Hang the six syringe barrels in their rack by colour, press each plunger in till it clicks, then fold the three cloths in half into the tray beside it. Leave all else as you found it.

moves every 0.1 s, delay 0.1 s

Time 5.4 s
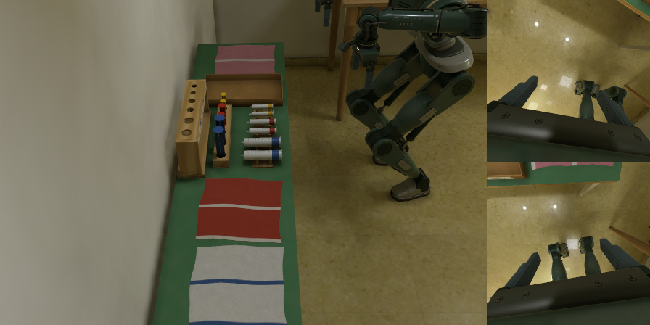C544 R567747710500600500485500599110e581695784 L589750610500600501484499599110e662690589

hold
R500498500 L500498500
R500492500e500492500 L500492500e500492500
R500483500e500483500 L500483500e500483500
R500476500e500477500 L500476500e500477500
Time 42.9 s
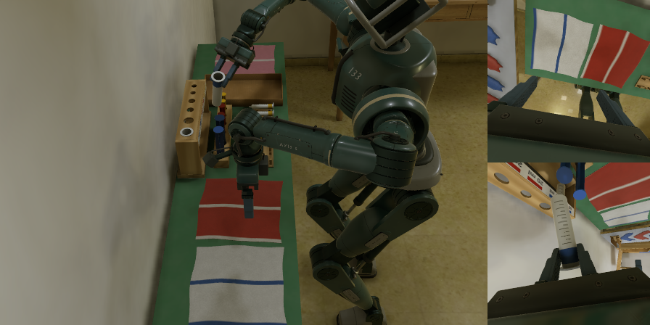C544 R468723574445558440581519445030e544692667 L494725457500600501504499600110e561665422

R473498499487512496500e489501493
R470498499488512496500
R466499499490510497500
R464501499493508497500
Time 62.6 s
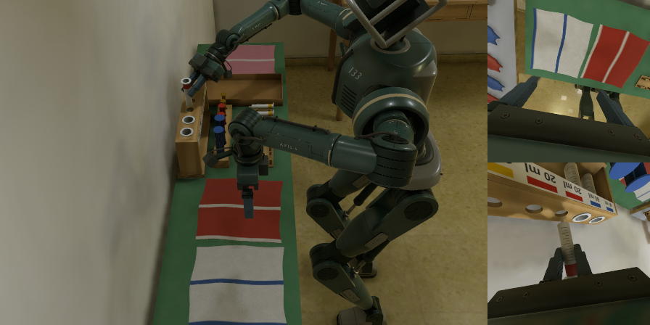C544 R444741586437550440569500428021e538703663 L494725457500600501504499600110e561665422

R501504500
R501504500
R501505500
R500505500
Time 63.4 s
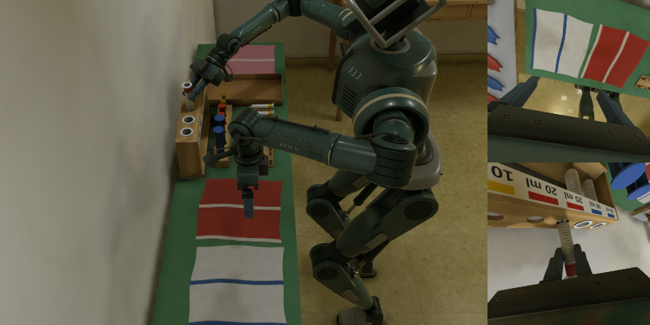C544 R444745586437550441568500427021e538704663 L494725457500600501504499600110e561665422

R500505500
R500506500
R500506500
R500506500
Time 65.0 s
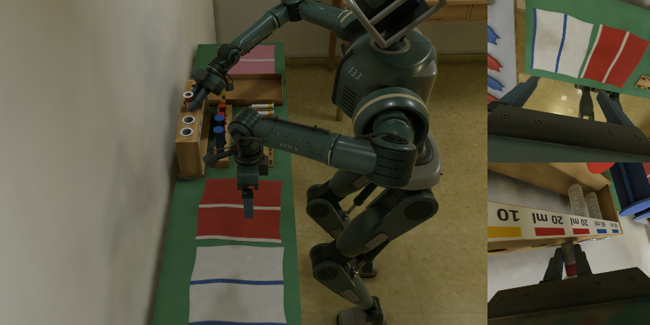C544 R445755586437550441568500427021e537709662 L494725457500600501504499600110e561665422

R500502500
hold
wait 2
R500500500499500500520
hold
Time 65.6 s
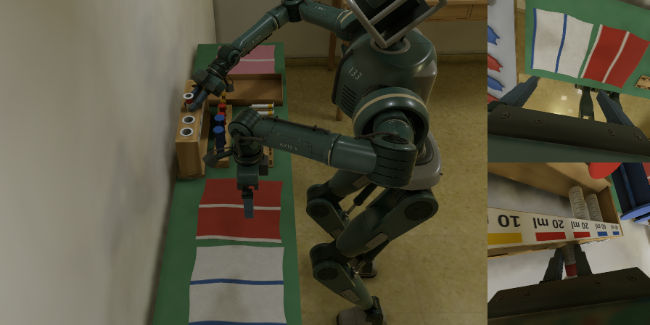C544 R445755586437550441568500427021e537709662 L494725457500600501504499600110e561665422

R499500501500500500500
hold
hold
hold
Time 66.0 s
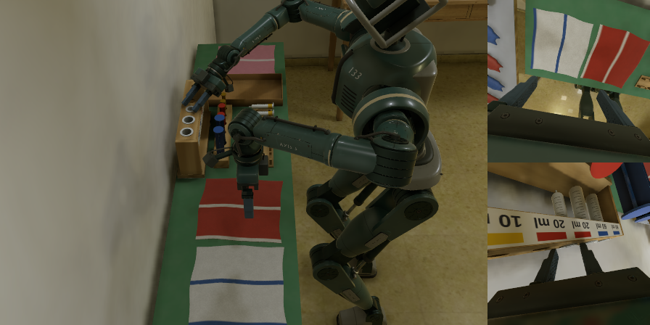C544 R444755586437550441568499427041e537709662 L494725457500600501504499600110e561665422

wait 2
R503495502
R507489505500499500500
R510484508503497501500
R513483509506494502500
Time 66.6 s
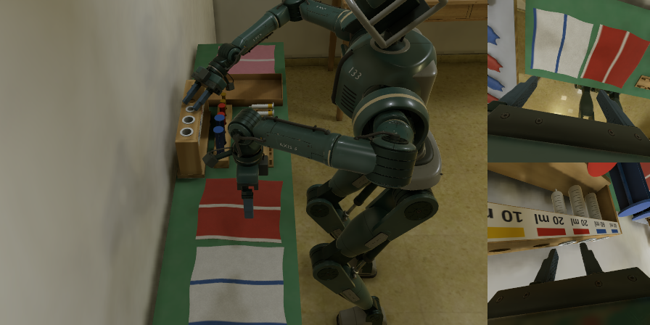C544 R446752587438550440569500428041e540708664 L494725457500600501504499600110e561665422

R516483509509491503500
R518486508511489504500
R519489508513488505500
R519492507513487505500
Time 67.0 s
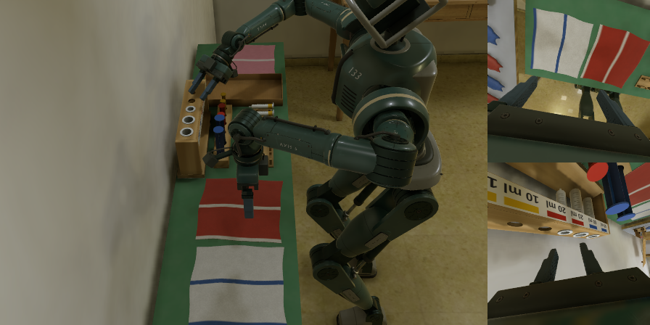C544 R452746591442555439577511437041e544706668 L494725457500600501504499600110e561665422

R519495505513487505500e510492506
R519497505513487504500
R518499504513487504500
R518501504513487504500
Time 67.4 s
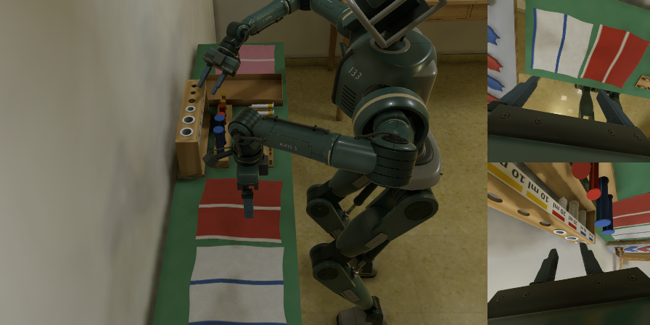C544 R460744594449562440585528456041e549703670 L494725457500600501504499600110e561665422

R518502503513487505500
R517502503513487505500
R517502503513487504500
R516502504513488504500
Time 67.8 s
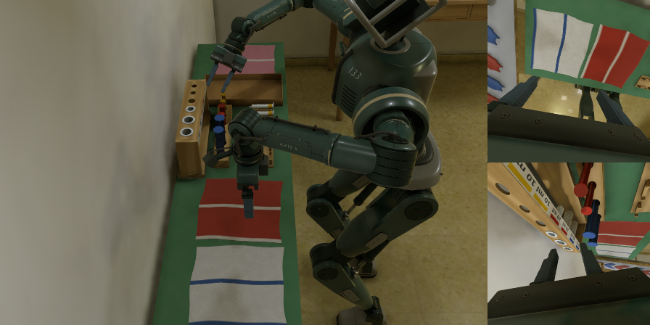C544 R468744595456571444589541482041e552701672 L494725457500600501504499600110e561665422

R516502504513488505500
R516503503513487505500
R516503503513487504500
R515502503513487504500
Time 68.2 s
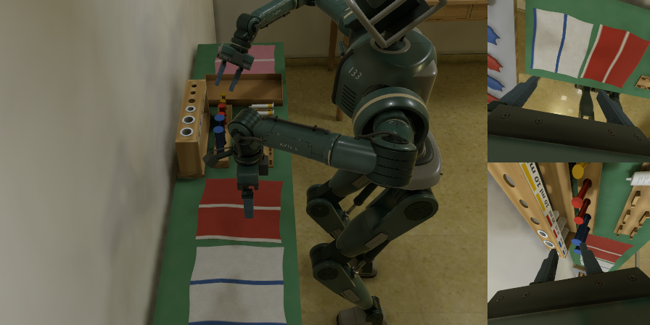C544 R475745597460577451587549507041e554700673 L494725457500600501504499600110e561665422

R515502504513487504500
R515503504513487505500
R515504504513487505500
R514505504513488504500
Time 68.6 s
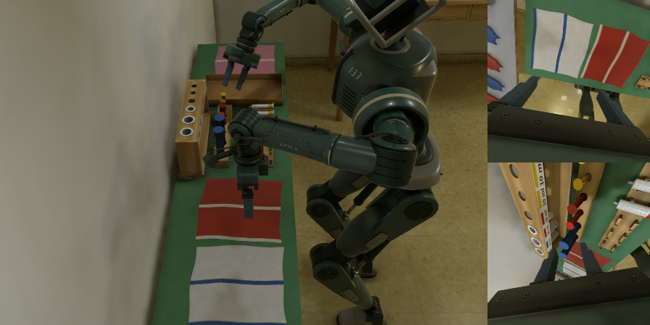C544 R481746599463583459579551533041e556699674 L494725457500600501504499600110e561665422

R514505503513488504500
R514506503513487505500
R514507504513487505500
R514507504513487504497e502496500
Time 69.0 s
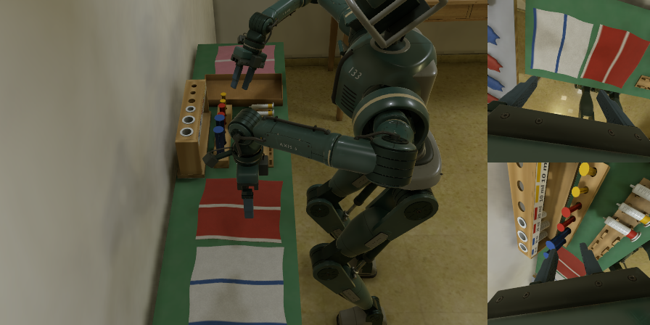C544 R487748600464587467569549554041e557699674 L494725457500600501504499600110e561665422

R513508503513488504500
R512509503513488505500
R512510503513487505500
R512511503513487504500
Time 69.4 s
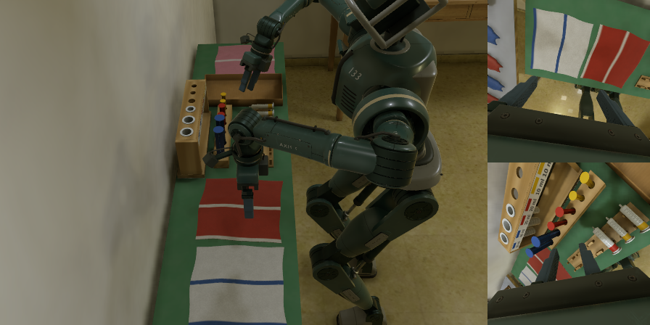C544 R492751602462590477554541574038e558698675 L494725457500600501504499600110e561665422

R511513503513487504500
R511513503513487505500
R511514503513487505500
R510516503513488505500
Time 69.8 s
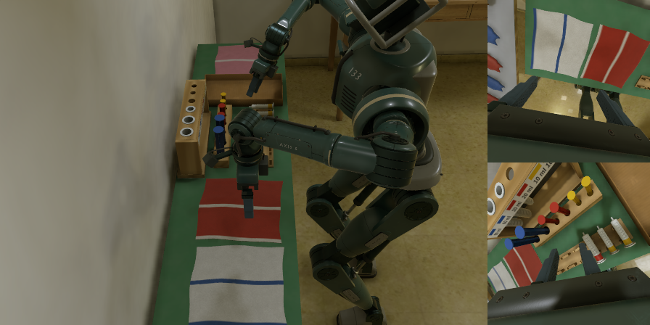C544 R498757604459590488533527591038e558700675 L494725457500600501504499600110e561665422

R509518502513488504500
R509519502513487504500
R509521502513487505500
R509524502512489505500
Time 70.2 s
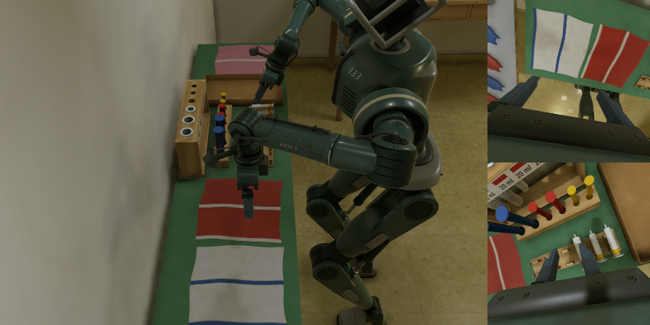C544 R501765605454589497514510599038e556702674 L494725457500600501504499600110e561665422

R509527501508492503500e494509497
R508528500504496501500e494509497
R506524500502498500500e496508499
R504517500e496507497
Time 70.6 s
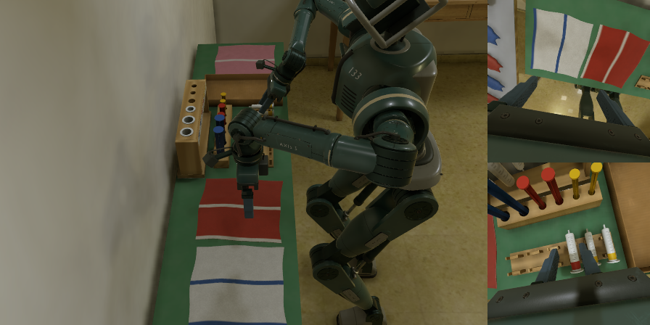C544 R505775605450587501503501600038e554705673 L494725457500600501504499600110e561665422

R502509500
hold
hold
hold
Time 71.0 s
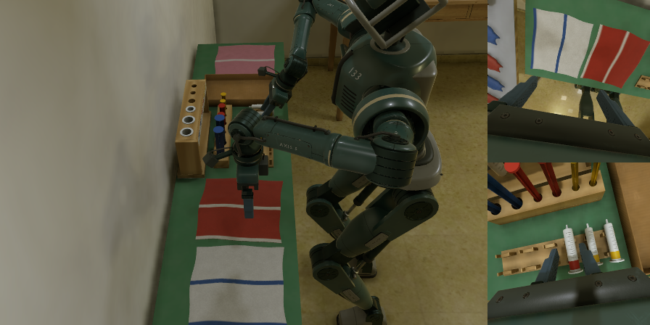C544 R506780605450587502503500600038e553707673 L494725457500600501504499600110e561665422

R500504500
R500509501
R500513501
R499515501
R500517501500501500500
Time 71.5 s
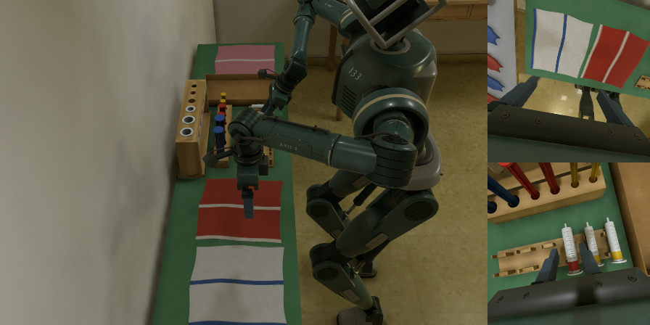C544 R506784606450587502503500600038e553709672 L494725457500600501504499600110e561665422

R500516500
R500513500
R500509500
hold
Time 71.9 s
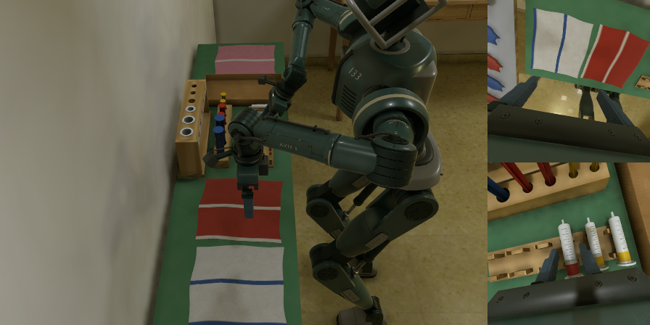C544 R506790606450587502503500600038e551712671 L494725457500600501504499600110e561665422

hold
hold
R500500501500500501495
hold
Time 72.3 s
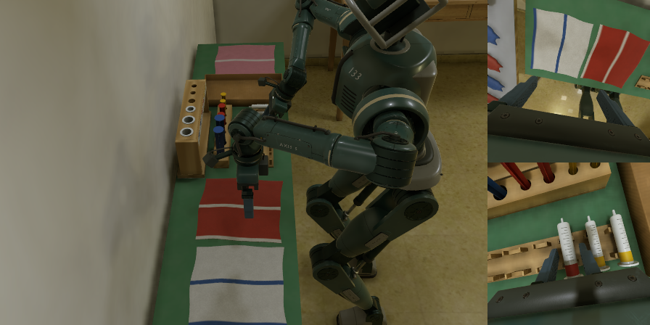C544 R506790606450587502503500600038e551712671 L494725457500600501504499600110e561665422

hold
R500500500500500499495
hold
R500500500500500500495
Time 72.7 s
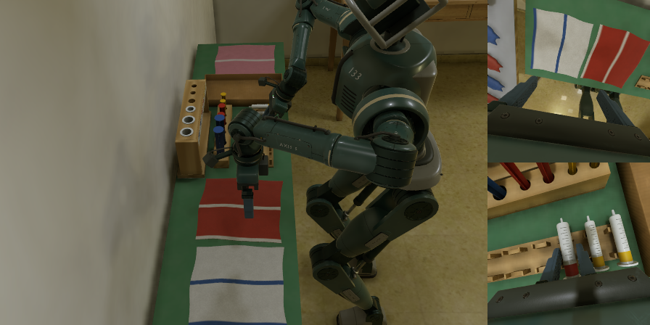C544 R506791606450587502503500600028e552712671 L494725457500600501504499600110e561665422

hold
R500500500500500500495
hold
R500500500
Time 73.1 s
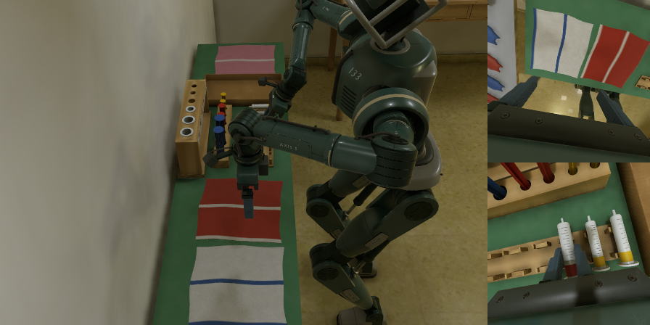C544 R506790606450587502503500600021e551712671 L494725457500600501504499600110e561665422

R500500500500500500495
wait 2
R500495500
R500488500
R500479500
R500474500500501500500
R498472499496504499500
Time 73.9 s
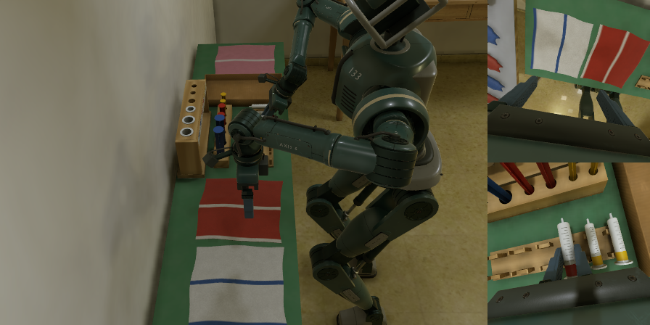C544 R506784606450587502504500600021e553709672 L494725457500600501504499600110e561665422

R497472499492508497500
R497473498489510496500
R496476498488512496500
R495479499488512496500
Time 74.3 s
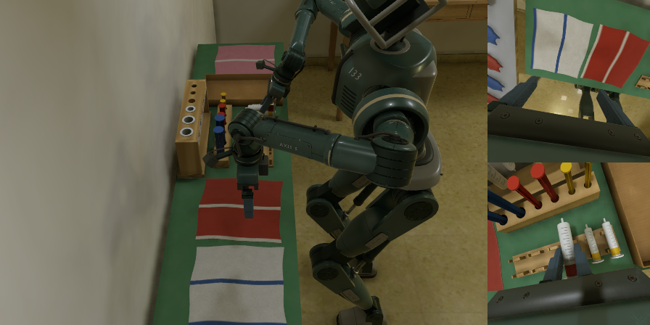C544 R505772605454589497516512598021e558705675 L494725457500600501504499600110e561665422

R494481499488512496500
R494482498487512495500e506491503
R493483498487512495500
R493484498488512496500
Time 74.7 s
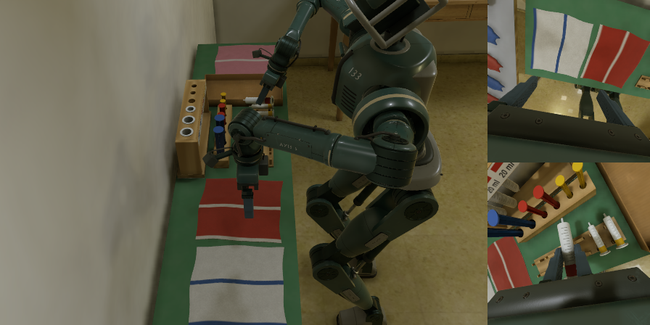C544 R502764605459591488534527590021e561701676 L494725457500600501504499600110e561665422

R493485499488512496500
R492485499488512496500
R492486498487512495500
R492486498487512496500
